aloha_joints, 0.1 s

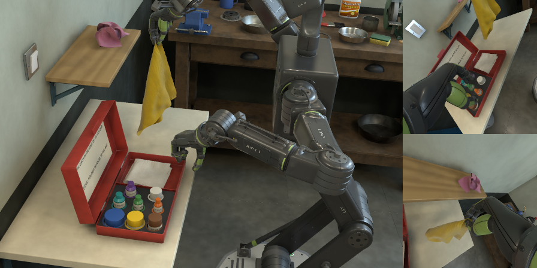R joints 140 12 -115 88 -81 95 -72, 498 -82 1233, 8 -2 -100, 71 -70 7, 0, tips 17 45 122, 23 58 125, 6 52 124, -10 43 56, -22 42 51. L joints 87 104 -78 130 106 -55 -15, 339 337 1054, 8 -6 -100, -78 62 -10, 40, tips 15 -19 124, 24 -74 125, 6 -75 125, -10 -40 66, -22 -39 60. Torso joints 440. Base. Camera 210 1626 1965, 6 -84 -53, -99 -10 5
[1.517, 1.822, -1.366, 2.267, 1.854, -0.956, -0.270, 0.42, 0.015, -0.019, 0.124, 0.024, -0.074, 0.125, 0.006, -0.075, 0.125, -0.010, -0.040, 0.066, -0.022, -0.039, 0.060, 2.444, 0.216, -2.005, 1.536, -1.408, 1.658, -1.262, 0.00, 0.017, 0.045, 0.122, 0.023, 0.058, 0.125, 0.006, 0.052, 0.124, -0.010, 0.043, 0.056, -0.022, 0.042, 0.051, 0.440, 0.000, 0.000, 0.000]

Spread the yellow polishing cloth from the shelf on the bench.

[1.517, 1.822, -1.366, 2.267, 1.855, -0.956, -0.271, 0.42, 0.015, -0.019, 0.124, 0.023, -0.074, 0.125, 0.006, -0.074, 0.125, -0.010, -0.040, 0.067, -0.021, -0.039, 0.060, 2.433, 0.161, -2.021, 1.448, -1.359, 1.735, -1.191, 0.00, 0.018, 0.058, 0.116, 0.022, 0.048, 0.122, 0.006, 0.046, 0.120, -0.010, 0.043, 0.056, -0.021, 0.041, 0.051, 0.440, 0.000, 0.000, 0.000]
